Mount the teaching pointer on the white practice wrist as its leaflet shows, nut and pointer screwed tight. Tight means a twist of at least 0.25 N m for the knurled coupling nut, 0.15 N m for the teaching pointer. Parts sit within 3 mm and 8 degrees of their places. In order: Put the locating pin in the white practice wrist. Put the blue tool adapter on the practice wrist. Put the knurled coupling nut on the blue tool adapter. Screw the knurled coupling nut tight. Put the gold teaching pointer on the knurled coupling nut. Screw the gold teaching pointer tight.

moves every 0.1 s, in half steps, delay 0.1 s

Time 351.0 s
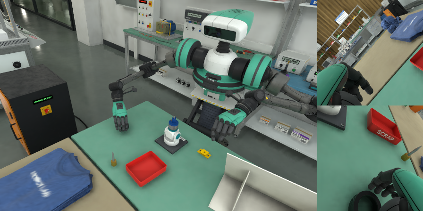C533 R457683478500600500531500405074t515502625i521591626m504591625r488592622l472594608e486638573 L565630398475591468580538547019t515477624i515429625m506457574r490460566l478460559e680613431

hold
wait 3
Rt500501500i500498500m500497500r500497500l501498501
Rt500504500i500496500m500495500r500495500l501495501
Ri500496500m500495500r500495500
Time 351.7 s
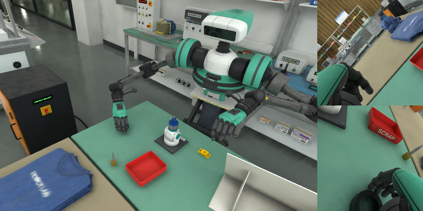C533 R457684478500600500531500405073t515503625i521591626m504591625r488591622l472593608e487639572 L565630398475591468580538547019t515477624i515429625m506457574r490460566l478460559e680613431

Rt500504500i500496500m500495500r500495500l500495501
Rt500503500i500496500m500495500r500495500l500494500
Rt500503500i500496500m500495500r500495500l500494500
Rt500504500i500496500m500495500r500495500l500496500
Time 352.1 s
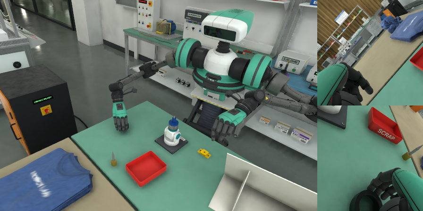C533 R457684478500600500531500405063t515507625i521585626m504584625r488585622l473585609e487639572 L565630398475591468580538547019t515477624i515429625m506457574r490460566l478460559e680613431

Ri500496500m500500499r500495500l500495500
Rt500504500i500495500m500501500r500495500l500495500
Rt500499500i500495500r500495500l500495500
Rt500506499i500497499m500497500r500498500l499500500
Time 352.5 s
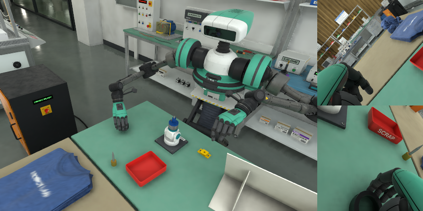C533 R457684478500600500531500405057t515510625i521581626m504582625r488578622l473578609e487639572 L565630398475591468580538547019t515477624i515429625m506457574r490460566l478460559e680613431

Rt501515498i500493499m500495499l500501500
R500496500t501523497i500490499m500493499
R500486500
R500474500t501522497i499486499m500491499r500497500l500498500
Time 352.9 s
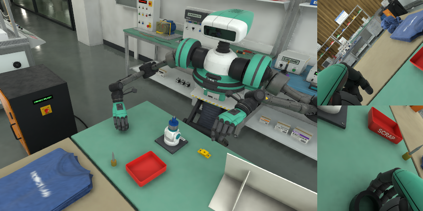C533 R457684478500600500531500405053t515513624i521581625m504581625r488576622l473578609e487639572 L565630398475591468580538547019t515477624i515429625m506457574r490460566l478460559e680613431

R500460502i499485498
R500450502l500498500
R500450500
R500458500
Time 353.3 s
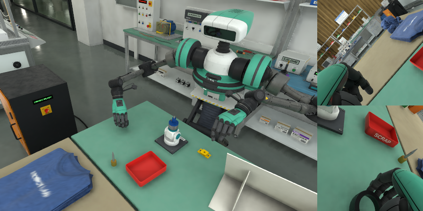C533 R457675478500600500531500405053t515513624i521581625m504580626r488573622l473576609e485636573 L565630398475591468580538547019t515477624i515429625m506457574r490460566l478460559e680613431

R500476500
R500490500
hold
hold
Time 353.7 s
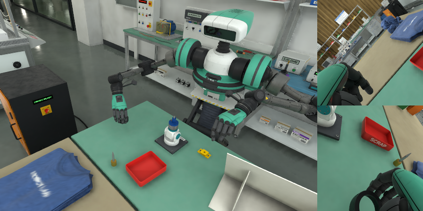C533 R457671478500600500530500405053t515513624i521581625m504580626r488573622l473576609e484635573 L565630398475591468580538547019t515477624i515429625m506457574r490460566l478460559e680613431

R512480498492490510500
R526460496483478519500
R545444490477462530500
R562436483472452537500 L502498502498500500500
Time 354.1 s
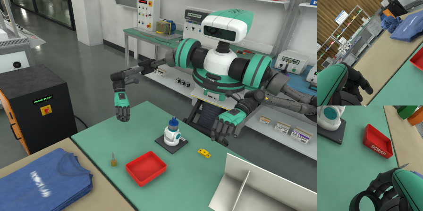C533 R460666477492599492540496409053t515513624i521580625m504580626r488573622l473576609e485634575 L565630398475591468580538547019t515477624i515429625m506457574r490460566l478460559e680613431

R575432477474446539500
R585432473483442533500
R590432468494440523500
R593434464504438513500
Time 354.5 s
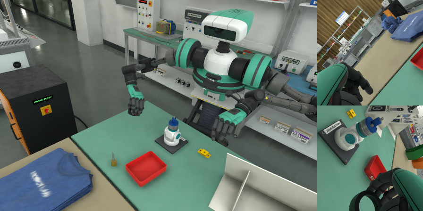C533 R478650470474592469577500436053t515513624i521580625m504580626r488573622l473576609e483632574 L565630398475591468580539546019t515477624i515429625m506457574r490460566l478460559e680613431

R596438459510436510500
R598444459510436510500
R602448458508436511500
R602454458510436508500
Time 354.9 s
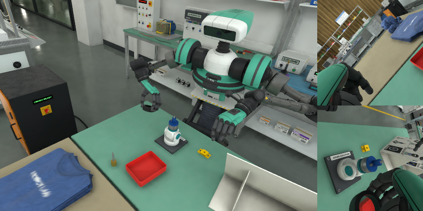C533 R496640462481592466595509471053t515513624i521580625m504580626r488573622l473576609e480633557 L565630398475591468580539546019t515477624i515429625m506457574r490460566l478460559e680613431

R598462457523438502500e506468359
R594472455537442493500e510442360
R580486460543450490500e518432381
R565500466537460492500e524440406
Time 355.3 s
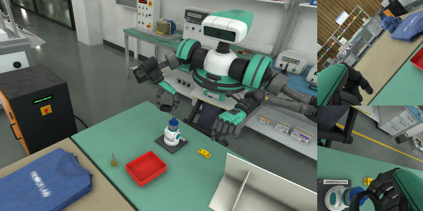C533 R518634453497598482598507520053t515513624i521580625m504580626r488573622l473576609e483623523 L565630398475591468580539546019t515477624i515429625m506457574r490460566l478460559e680613431

R547514478529468493500e525458433
R532524484523476494500e520472452
R515530491513486496500e508482478
R506534497e496490501
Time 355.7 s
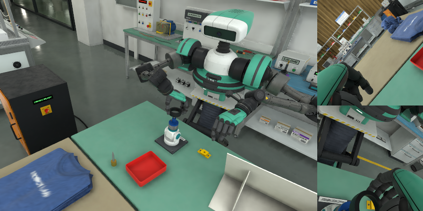C533 R526637450502600499593498538053t515513624i521580625m504580626r488573622l473576609e486617513 L565630398475591468580539546019t515477624i515429625m506457574r490460566l478460559e680613431

R500530500e492494510
R500524502e493496509
R500512502e497498505
Re498498502
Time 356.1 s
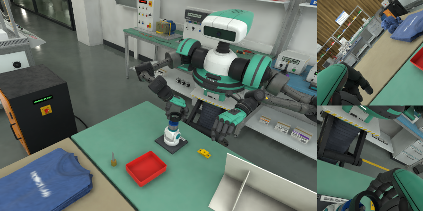C533 R526643449503600500592498538053t515513624i521580625m504580626r488573622l473576609e486615514 L565630398475591468580539546019t515477624i515429625m506457574r490460566l478460559e680613431

R500500500
hold
hold
R500502502
R498504502500500502500
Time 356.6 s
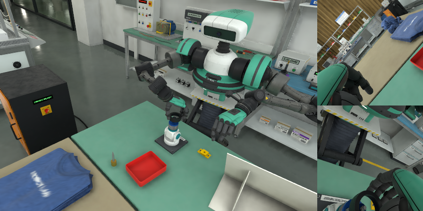C533 R526644449503600499592498538053t515513624i521580625m504580626r488573622l473576609e485615514 L565630398475591468580539546019t515477624i515429625m506457574r490460566l478460559e680613431

R496506503
R496504503500500502500
R499506504500500502500
R499506504
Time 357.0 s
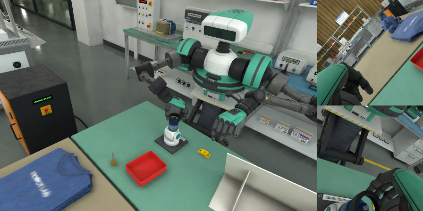C533 R525645450501600499592499538053t515513624i521580625m504580626r488573622l473576609e485615515 L565630398475591468580539546019t515477624i515429625m506457574r490460566l478460559e680613431

R498508502500500502500
R498508500
R500510500
R500510500
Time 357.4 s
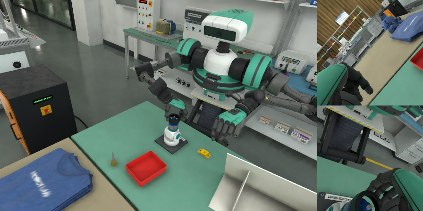C533 R525647450500600500592500538053t515513624i521580625m504580626r488573622l473576609e485616515 L565630398475591468580539546019t515477624i515429625m506457574r490460566l478460559e680613431

R500510502
R500510502
R500510500
R500510500
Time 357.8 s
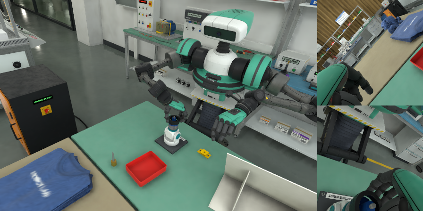C533 R525649450500600500592500538053t515513624i521580625m504580626r488573622l473576609e485617516 L565630398475591468580539546019t515477624i515429625m506457574r490460566l478460559e680613431

R500510500
R500510500
R500510500
R500510502
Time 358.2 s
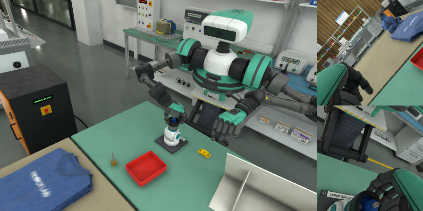C533 R525652450500600500592500538053t515513624i521580625m504580626r488573622l473576609e485618516 L565630398475591468580539546019t515477624i515429625m506457574r490460566l478460559e680613431

R498508500
hold
R500498500m501491497
hold
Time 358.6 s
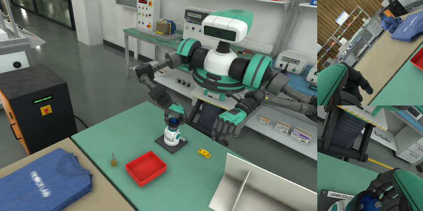C533 R525653450500600500592500539053t515513624i521581625m504580625r488573622l473576609e485619516 L565630398475591468580539546019t515477624i515429625m506457574r490460566l478460559e680613431

hold
hold
hold
hold
R498500500500520500500
